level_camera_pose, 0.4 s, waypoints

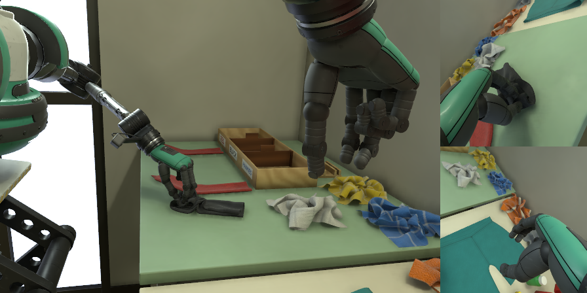R 121 98 339, -1 100 0, 78 0 63, 49, tips 15 15 125, 23 79 126, 6 79 126, -10 40 66, -22 39 59. L -84 356 812, 19 98 -9, -91 21 35, 0, tips 18 -42 122, 21 -59 125, 8 -55 124, -10 -43 56, -22 -42 51. Base. Camera 377, 1 26 97, 100 -4 0
R530525335499600500578500563049t500500500i500500500m500500500r500500500l500500500 L479589453519598491409521535000t500500500i500500500m500500500r500500500l500500500 B500500500

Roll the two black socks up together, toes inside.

Rl500499499 L480588453512599495407513535000t502469483i499521492m497515492
